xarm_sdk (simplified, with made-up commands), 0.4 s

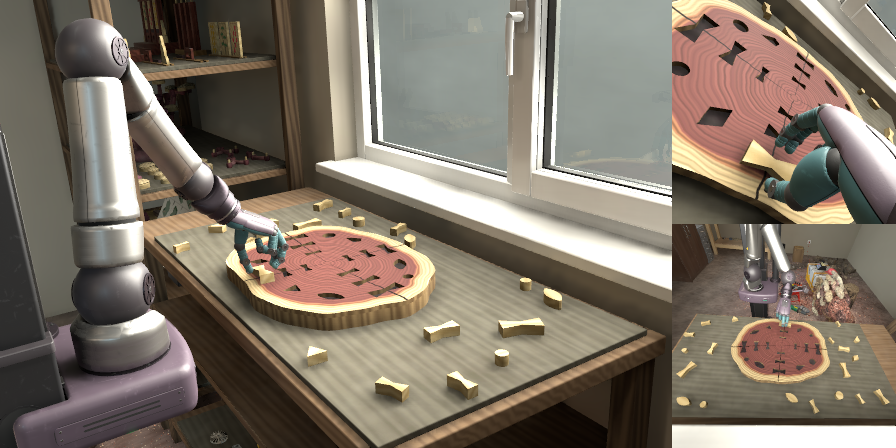R 396 230 77, 3 -1 -100, 99 -12 3, 38, tips 15 20 125, 23 73 126, 6 73 125, -10 41 59, -21 39 54. Base. Camera -94 -979 582, 46 83 -31, 86 -50 -6
arm.set_servo_cartesian([395.6, 230.0, 76.6, 178.1, 0.2, 83.3])
arm.set_gripper_position(333)
arm.move_thumb(15.1, 20.0, 124.5)
arm.move_index(23.3, 72.6, 125.6)
arm.move_middle(6.4, 72.6, 125.3)
arm.move_ring(-9.9, 40.9, 59.2)
arm.move_little(-21.4, 39.0, 53.8)
base.move(0.0, 0.0, 0.0)

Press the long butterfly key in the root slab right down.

arm.set_servo_cartesian([369.2, 213.5, 83.0, 179.9, 3.4, 83.3])
arm.set_gripper_position(329)
arm.move_thumb(15.1, 20.0, 124.8)
arm.move_middle(6.3, 74.1, 125.2)
arm.move_ring(-9.9, 40.2, 65.5)
arm.move_little(-21.4, 39.1, 57.3)
base.move(-0.3, 0.2, 0.0)
